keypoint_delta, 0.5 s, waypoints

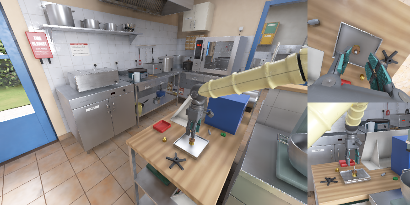R 221 438 559, 0 100 -1, -63 -1 -77, 50. Base. Camera 552, 0 42 91, 100 0 0

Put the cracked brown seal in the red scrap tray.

R506501507501500501501501501 B500500500
